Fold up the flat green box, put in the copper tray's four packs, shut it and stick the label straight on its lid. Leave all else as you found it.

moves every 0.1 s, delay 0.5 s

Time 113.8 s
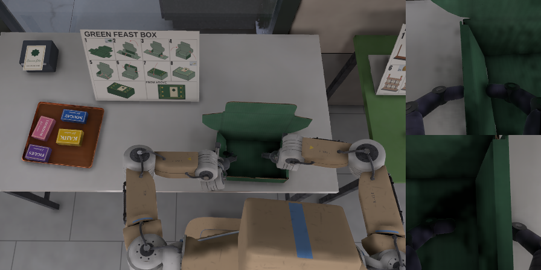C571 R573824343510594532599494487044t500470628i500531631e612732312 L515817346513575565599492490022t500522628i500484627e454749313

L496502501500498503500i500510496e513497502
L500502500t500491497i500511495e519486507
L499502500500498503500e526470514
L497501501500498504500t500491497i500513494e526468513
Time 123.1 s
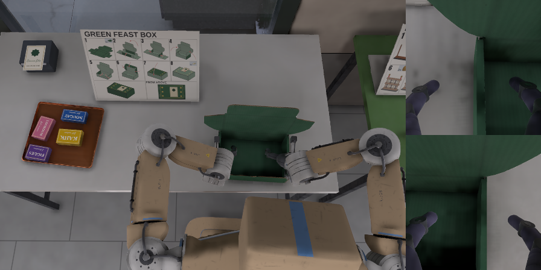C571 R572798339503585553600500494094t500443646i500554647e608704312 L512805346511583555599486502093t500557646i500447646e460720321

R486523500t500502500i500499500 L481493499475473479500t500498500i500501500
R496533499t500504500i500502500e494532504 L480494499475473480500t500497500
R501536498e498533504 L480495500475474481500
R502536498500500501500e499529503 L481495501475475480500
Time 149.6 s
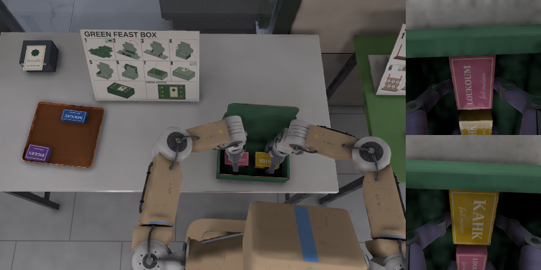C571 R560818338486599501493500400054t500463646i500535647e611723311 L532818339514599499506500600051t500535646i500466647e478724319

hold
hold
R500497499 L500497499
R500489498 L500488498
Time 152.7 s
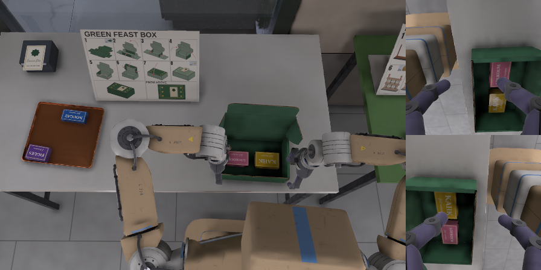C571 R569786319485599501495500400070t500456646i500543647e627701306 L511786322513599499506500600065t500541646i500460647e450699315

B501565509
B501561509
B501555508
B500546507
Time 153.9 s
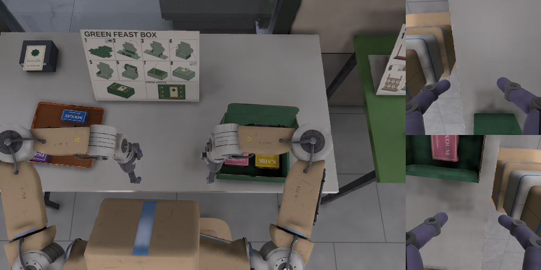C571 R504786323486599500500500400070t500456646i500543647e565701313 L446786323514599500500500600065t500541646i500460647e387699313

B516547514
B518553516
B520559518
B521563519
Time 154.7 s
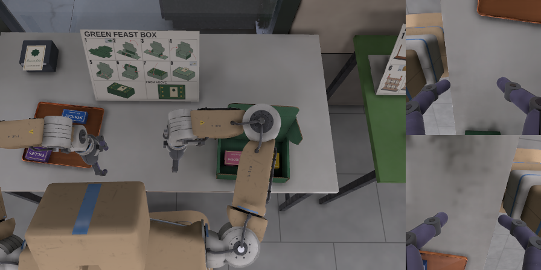C571 R467786335486599499507500400070t500456646i500543647e527701329 L410786330514599501493500600065t500541646i500460647e350699317

B520561518
B518554516
B516548515
B513540512
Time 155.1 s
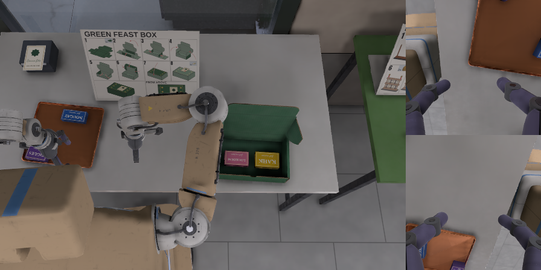C571 R434786342486599498513500401070t500456646i500543647e495701340 L376786335514599502488500599065t500541646i500460647e319699318

B511532509
B508524507
B505515505
hold
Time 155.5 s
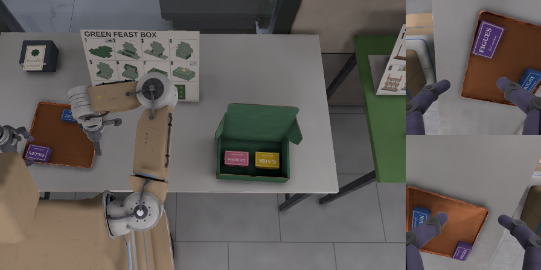C571 R404786348486599498518500402070t500456646i500543647e465701349 L347786338514599502483500599065t500541646i500460647e291699318

hold
hold
hold
hold
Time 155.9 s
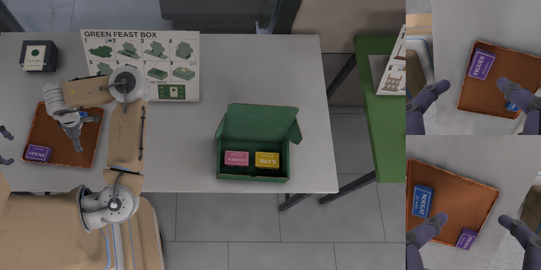C571 R391786350486599497520500402070t500456646i500543647e452701352 L334786338514599503481500598065t500541646i500460647e278699317

R497502505500502501500t500501500i500499500 L503508502500505500500t500504500i500496500
R493507512500504502500t500505500i500493500 L509518505500511500500
R488515524500507503500t500504500i500497500 L516533510500518500500
R483521534500510504500t500504500i500495500 L520541514500523500500
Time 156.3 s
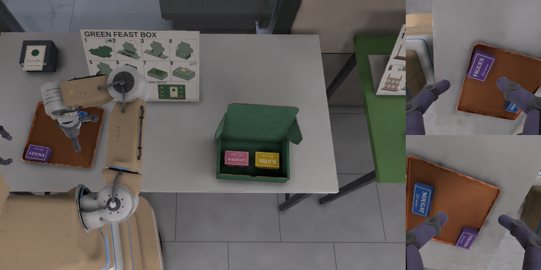C571 R391786350486599497520500402070t500456646i500543647e452701352 L335786338514599503481500598065t500541646i500460647e278699317

R479525541500512505500t500501500i500501500 L517537512501521500500
R477526543500513506500i500501500 L512526508501515499500
R477525541501513505500t500499500i500501500 L506512503501507499500
R479523538501512505500
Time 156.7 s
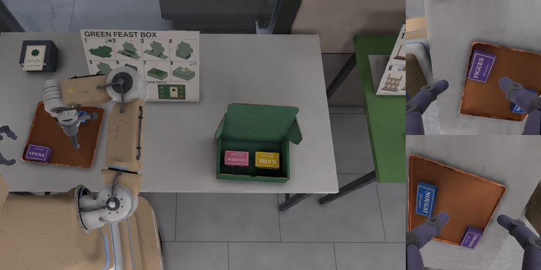C571 R388789355484599498514500401063t500460646i500539647e451704353 L338794341514599500496500600072t500545646i500456647e283704320

R484516528501509504500
R490510518501506503500
R495504508
hold
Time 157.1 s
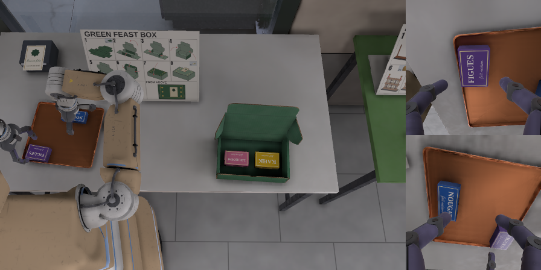C571 R379801374477597500496499400062t500461646i500539647e443714354 L343806345514599497518501598072t500545646i500456647e291712324

hold
hold
hold
hold
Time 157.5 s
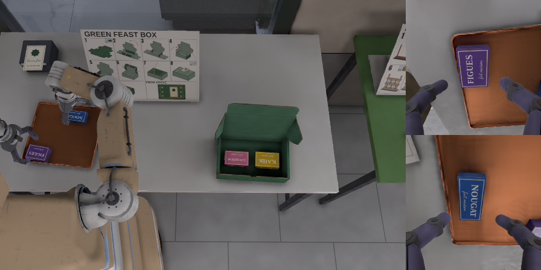C571 R374806383473596502487499401063t500460646i500539647e437719354 L343806345514599497518500598072t500545646i500456647e291712324

R500499499 L499499499
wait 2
R500498498
hold
R500499499 L500500499
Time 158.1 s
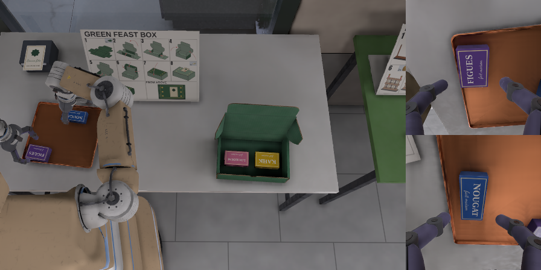C571 R374806383473596503487500401063t500460646i500539647e437719354 L343806345514599497518500598072t500545646i500456647e290712324

R499506499 L501506499
R499513499 L501513499
R499519499 L501518499
R499521500 L501521499
R500519499 L501519499
R500514499 L500514499
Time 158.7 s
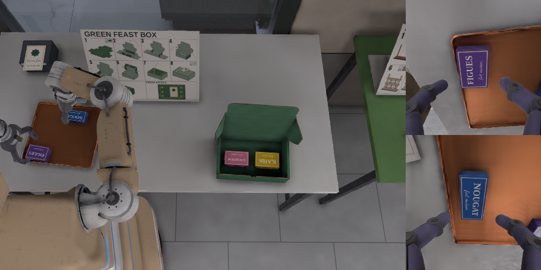C571 R373807383473596503487500401063t500460646i500539647e436720354 L343807345514599497518500598072t500545646i500456647e291713324

R501507498 L500507498
hold
L500499499
hold
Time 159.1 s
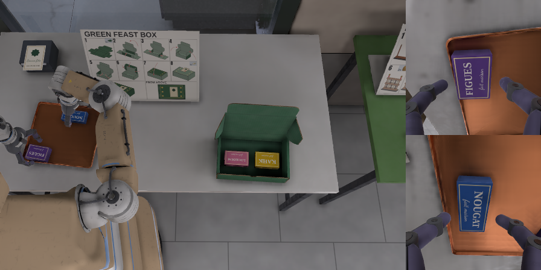C571 R373816383473596503487499401063t500460646i500539647e434726353 L344816345514599497518500598072t500545646i500456647e292719325

Rt500506500i500494500 Lt500494500i500506500
Rt500512500i500488500 Lt500488500i500512500
Rt500512500i500488500 Lt500488500i500512500
Rt500503499i500496499 Lt500498500i500504500
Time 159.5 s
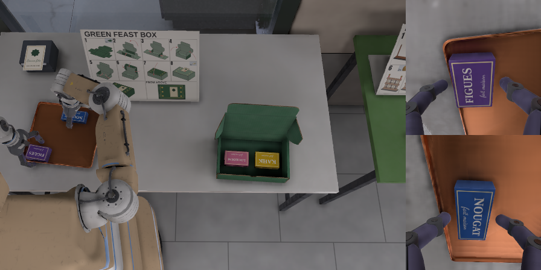C571 R373818383473596503487500401063t500460646i500539647e434727353 L343818345514599497518500598072t500545646i500456647e292720325

Rt500505499i500492498 Lt500495499i500509499
Rt500508498i500487497 Lt500491498i500514497
R500497499t500510498i500486497 L500497499t500490498i500515497
R500490499t500511498i500486497 L500488499t500489498i500515497
R500480498t500511497 L500476498t500489498i500515497
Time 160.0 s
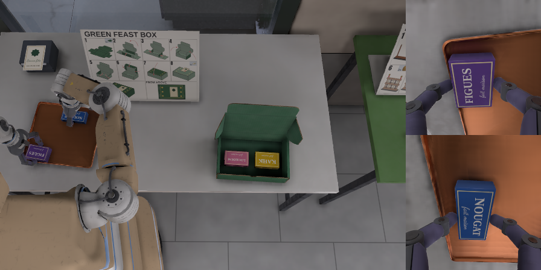C571 R373818383473596503487500401043t500470646i500529646e434727353 L343818345514599497518500598053t500535646i500466647e292720325

R502467496i500486496 L498462497500498500500e494473497
R504459492500498500500i500485496 L494451494500493500500
R511460480500495500500 L485447488500484500500
R517466467500491500500 L477450482499476500500
R522470456500488500500 L478459483499477500500
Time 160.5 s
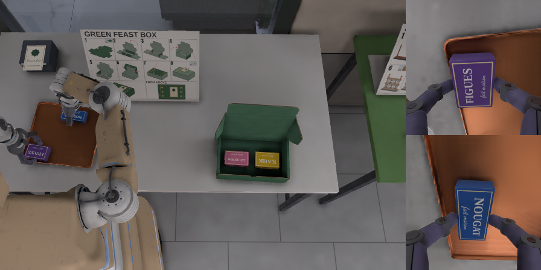C571 R373814383473596503487500401039t500472646i500528646e435725353 L343813345514599498518500598049t500533646i500468646e291717325

R524474451499486500500e532479497 L485473488499483501500
R526475451499486500500 L493486494499491501500
R525477453499487499500
R519482464499490499500
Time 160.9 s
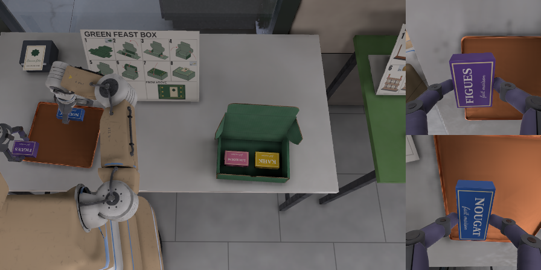C571 R377799376472596502494501400039t500472646i500528646e444715354 L337792341515599501496499600049t500533646i500467646e281704320

R512488476499493500500
R506494487
hold
hold
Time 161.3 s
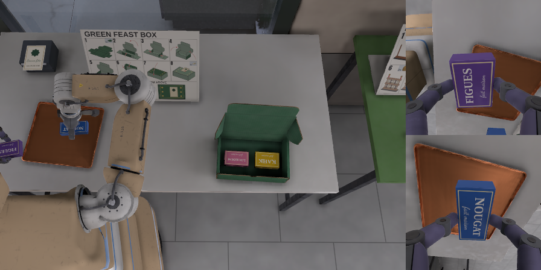C571 R387788356472596497513501401039t500472646i500528646e458707353 L333785338514599503481500598049t500533646i500467646e277700317

hold
hold
hold
B499496499
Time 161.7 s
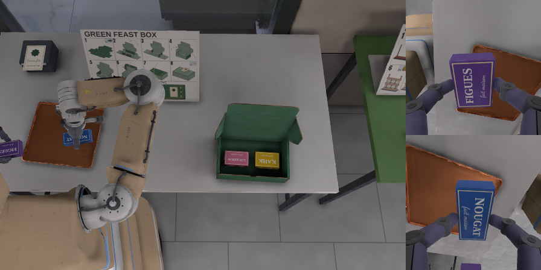C571 R390786350473596495519501402039t500472646i500528646e462705352 L333786338514599502481500598049t500533646i500467646e277700317

B497490497
B494482494
R503498498500500500500 B491474491
B488467489
R502498499 B486462488
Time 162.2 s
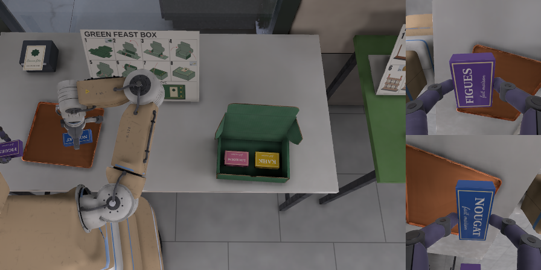C571 R391786349473596495519500402039t500472646i500528646e462705352 L334786338514599502481500598049t500533646i500467646e278700317

B484455485
B482450483
B480446482
B479443481
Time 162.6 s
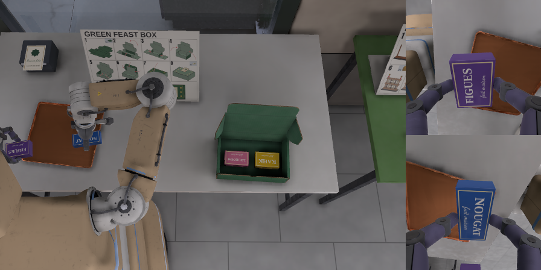C571 R404786347473596495517500401039t500472646i500528646e475705348 L346786338514599502483500599049t500533646i500467646e290700318

L500498498 B478440480
B478438479
B477437479
B477436479
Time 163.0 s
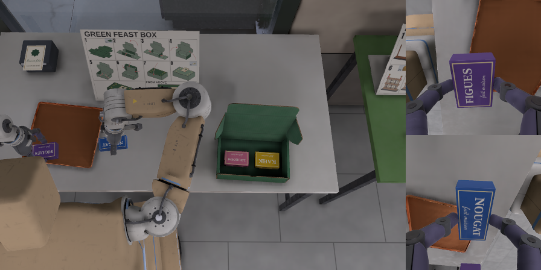C571 R430786343473596497512500401039t500472646i500528646e501705340 L372786336514599501488500599049t500533646i500467646e314700318

B478438480
B478439480
B479443481
B480447482
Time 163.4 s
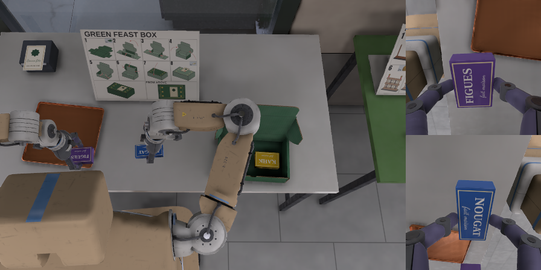C571 R462786335473596498506500400039t500472646i500528646e533705328 L404786332514599501494500600049t500533646i500467646e345700318

B482451483
B485457485
B487462487
B489469490
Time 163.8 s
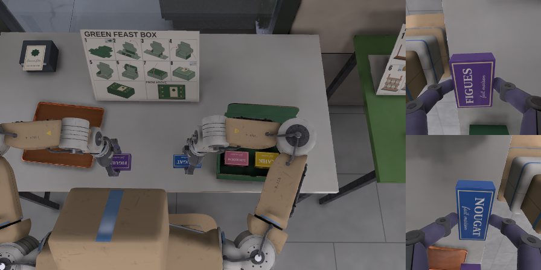C571 R494786326472596500500500400039t500472646i500528646e563705314 L435786326514599500500500600049t500533646i500467646e376700315

B491476492
B494484495
B497491497
B500494499
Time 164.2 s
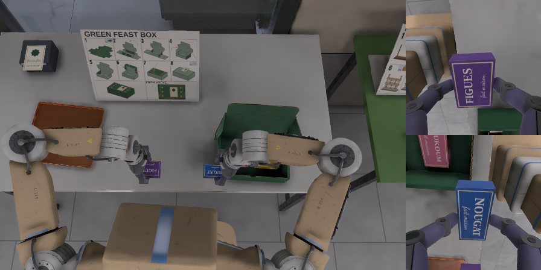C571 R516786317472596501496500400039t500472646i500528646e585705303 L458786320514599499505500600049t500533646i500467646e398700312

B504487500
B507474501
B510461501
B513449500
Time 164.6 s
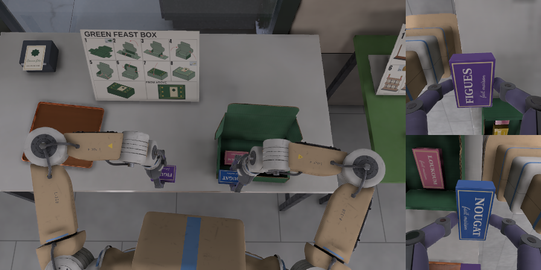C571 R525786314472596502494500400039t500472646i500528646e594705298 L467786317514599499506500600049t500533646i500467646e407700311

B515443500
B515441500
B514443500
B513448500
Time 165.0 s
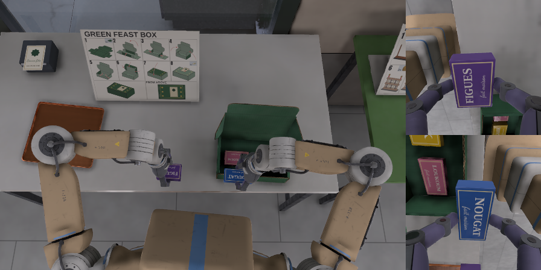C571 R534785316473596502494500400039t500472646i500528646e605705300 L476786319514599499506500600049t500533646i500467646e417700313

B511459500
B507471499
B503485499
hold
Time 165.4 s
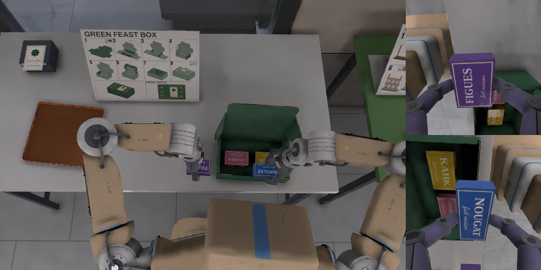C571 R560786321472596502494500400039t500472646i500528646e629705305 L502786324514599499506500600049t500533646i500467646e442700317

hold
hold
hold
hold
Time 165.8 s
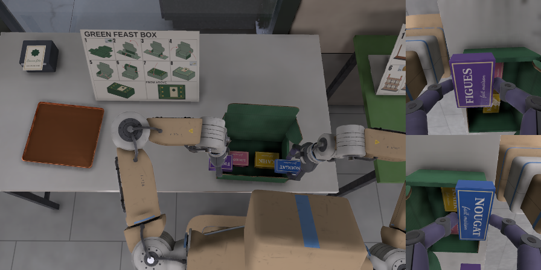C571 R574786323472596502494500400039t500472646i500528646e642705308 L516786327513599499506500600049t500533646i500467646e455700320

hold
hold
R493501504500501500500 L506502503
R487505511500502500500 L515506509
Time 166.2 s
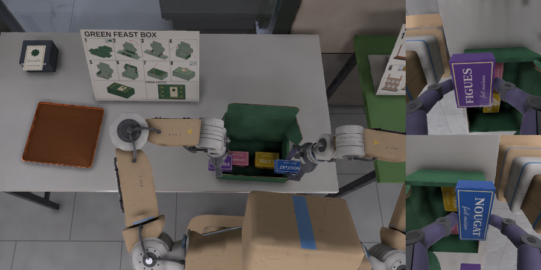C571 R573786323473596502494500400039t500472646i500528646e642705307 L515786327514599499506500600049t500533646i500467646e455700320

R478510519500503500500 L525510516
R472514524500504500500 L532514521
R473520523501504500500 L530520520
R481525518501503500500 L523525516
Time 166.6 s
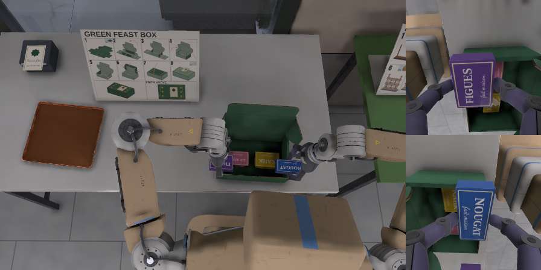C571 R572786324473596502493500400039t500472646i500528646e641705308 L516786327514599499506500600049t500533646i500467646e456700320

R489530511 L513530510
R497532505 L504532505
R500529502 L500530502
R500524501 L500525501
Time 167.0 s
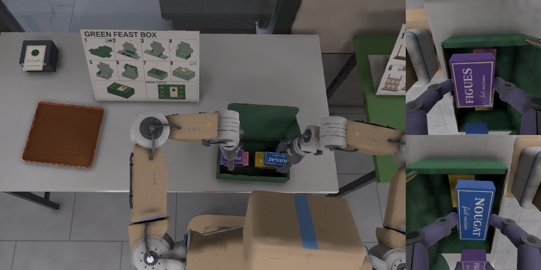C571 R562793333473596503488499401039t500472646i500528646e629710313 L528793335513599498506501600049t500533646i500467646e469705323

R500517500 L499517501
R500510499 L499510499
R500504499 L500504499
hold
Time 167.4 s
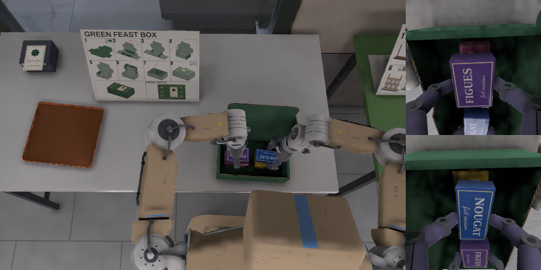C571 R559806337473596503487499401039t500472646i500528646e625719315 L531806339514599498506501600049t500533646i500467646e475714324

hold
hold
Rt500505499i500492498 Lt500495499i500508499
Rt500499500i500499500 Lt500499500i500501500
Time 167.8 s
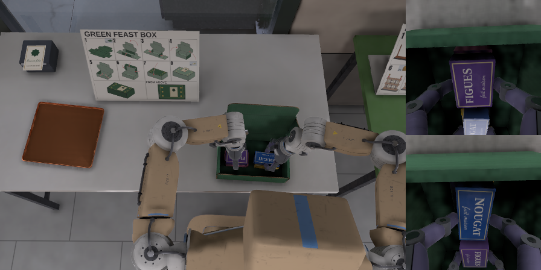C571 R559811337473596503487500401039t500472646i500528646e624723315 L531812339514599499506500600049t500533646i500467646e476718324

Rt500498500i500502500 Lt500502500i500498500
Rt500496500i500504500 L499499498t500504500i500496500
Rt500493500i500508500 Lt500508500i500492500
Rt500493500 Lt500507500
Rt500496500i500504500 Lt500504500
Li500498500
hold
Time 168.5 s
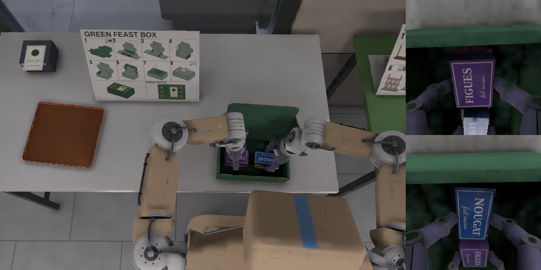C571 R559812337473596504487500401043t500470646i500530647e624723315 L531812339514599499506500600053t500535646i500465647e476718324

hold
R500494498 L500494499
R500486497 L500486498
R500475496 L499474496
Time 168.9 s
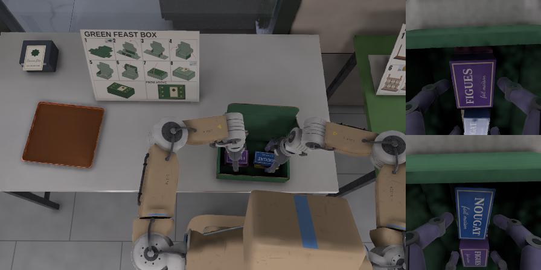C571 R559811337473596504487500401056t500463646i500536646e624723315 L531812339514599499506500600067t500542646i500458647e476718324

R501463494 L498462494
R507459488500499499500e509471497 L491459489500500499500e484472497
R516462479500498497500 L480461481500500498500
R524465471499497496500 L471464475499500497500
R529468467499496496500 L466468471499500496500
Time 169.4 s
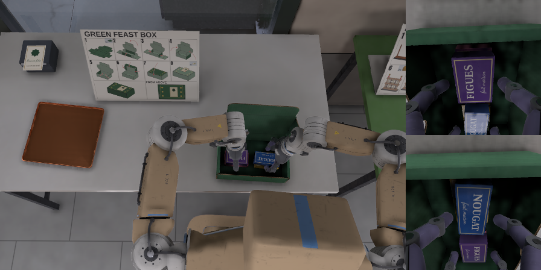C571 R560806337473596504487500401056t500463646i500536646e625719315 L531807339514599499506500600067t500542646i500458647e474715324

R526474471499496496500 L469473473499500496500
R520481478499497497500 L477480480
R511490488 L487489489
R505495494 L494495495499500500500
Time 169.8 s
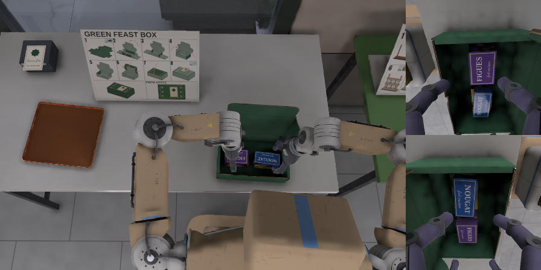C571 R566790329475597504489501401056t500463646i500536646e632707312 L524790332517599500506499600067t500542646i500458647e462704322

hold
hold
hold
hold
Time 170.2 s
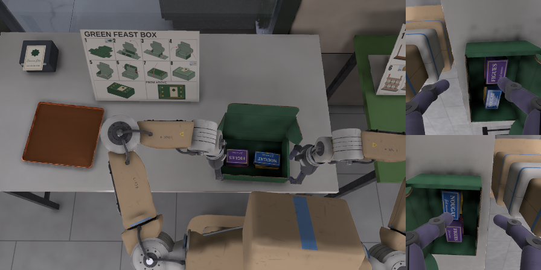C571 R574782320479598502493501400056t500463646i500536646e640702308 L514782324521598500506499600067t500542646i500458647e448700318

hold
L501499499
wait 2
R500499499 L500499498
hold
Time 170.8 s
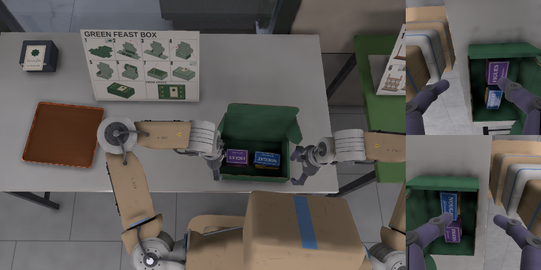C571 R575782319479598502493500400056t500463646i500536646e640701307 L514782324521598499506500600067t500542646i500458647e448700318

R500498499t500505500i500495500 L500498499500500499500t500494500i500506500
R504491500500500503500 L502497500501498495500t500498500i500502500
R509481501500500506500t500505500i500495500 L504497501503495489500t500495500i500508499
R516467503501500511500i500496500 L507495502506491480500t500495500i500505500
R522455507501500516500t500506499i500491498 L509494504508488472500i500505500
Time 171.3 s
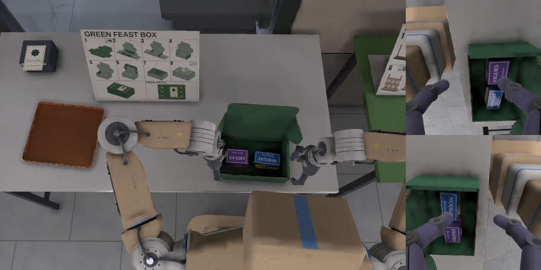C571 R575782320479598502493500400056t500463646i500536646e640701307 L514782323521598499506500600067t500542646i500458647e448700318

R523453516501500518500t500502500i500497500 L511493504509485467500t500495500i500505500
R520459526501500518500t500499500i500501500e529501473 L512493505509484465500t500499500i500502500e447548464
R514467541501500517500 L512493505510484464500t500495499i500507499e454555458
R509475552501500516500 L512493505510483463500t500498500i500502500e464560455
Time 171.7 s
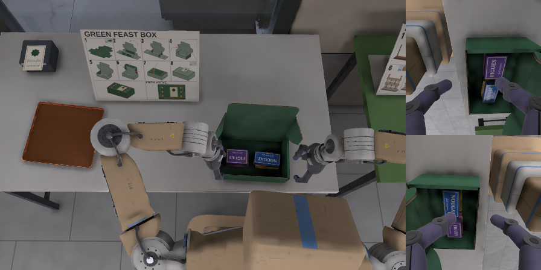C571 R578775321471596502493500400046t500469646i500531647e649700302 L516781325536593505499495600055t500537646i500465646e439704316

R505481556501500514500 L511494506510483463500t500496499i500505499
R503483554501500513500 L511494508510483464500t500500501i500499501
R494487543501500511500 L511495509510483465500
R483491529501501507500 L514496510510483467500
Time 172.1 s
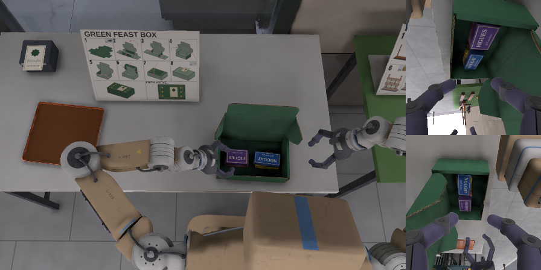C571 R586757332447585504493500400042t500470646i500529646e662700290 L523778327572564527473490596047t500532646i500469646e418723302

R468496515501501503500 L519495513508486475500
R457499506 L525494517506491483500
R451500502 L528494520504495491500
R451500501 L527495520502498496500e530511519
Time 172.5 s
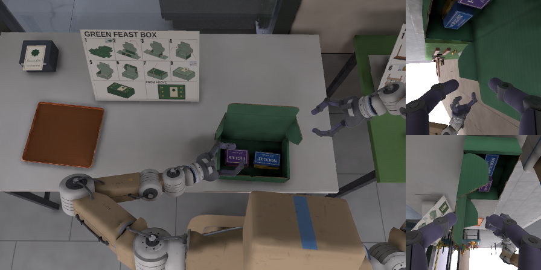C571 R586750354432573504494499400043t500469646i500529646e655701298 L529774331584519551449499586043t500530646i500471647e415750288

R452500499 L526495520
R456500497 L525495519
R466499493 L521495516
R479500490 L516496512
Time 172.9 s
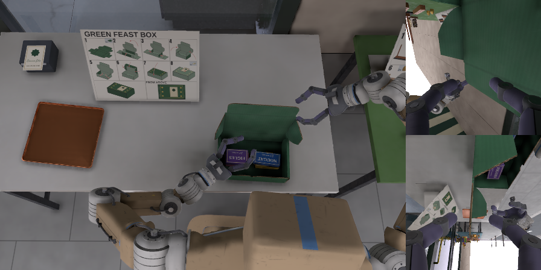C571 R570749359430571504494500400044t500469646i500529646e645702305 L538772339578493563438507578044t500531646i500470647e429767288

R490500486 L509497506
R497499483 L503498503
R499500478 L501498503
R499503476 L500498505
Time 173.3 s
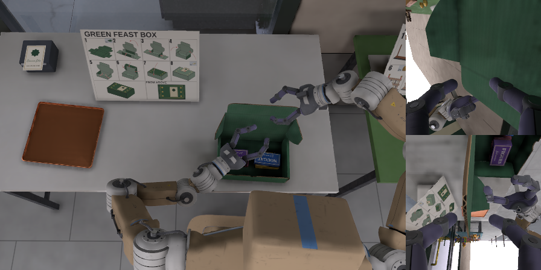C571 R552750358430571504493500400044t500469646i500529646e635703310 L548770347577491563438507578044t500531646i500470647e439769295

R499510479 L500499508t500501500
R500517484t500504500e509509498 L501500512
R500519489t500506500 L502501512t500507501
R500518493t500508500 L501503508t500509502
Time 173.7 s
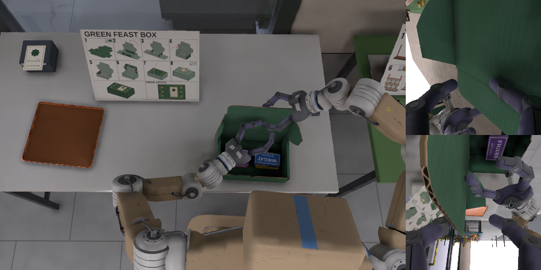C571 R549750352430571505493500400045t500468646i500529646e638705309 L550770350577492563438507578043t500530646i500470647e442769297

R500517496 L497507501t500510502
R500515499t500506499 L492510494t500511502
R500515500t500505499 L482510484t500510502
R501517501 L472508474t500508502
